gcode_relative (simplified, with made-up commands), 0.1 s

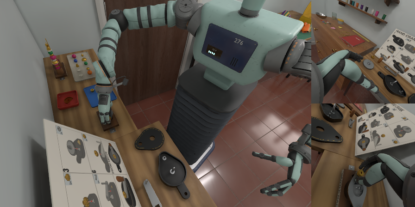R 530 -193 58, -1 -1 -100, 74 68 -2, 23, tips 12 21 104, 20 57 105, 5 57 104. L 339 323 154, 54 -71 -45, -72 -67 19, 81, tips 13 10 103, 18 -89 104, 3 -89 105. Base. Camera 682 184 601, -50 -42 -76, -71 70 8

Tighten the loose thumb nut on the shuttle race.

T1 G91 G1 X0.4 Y-0.2 Z0.1 A0.0 B-0.1 C11.1 S24.5
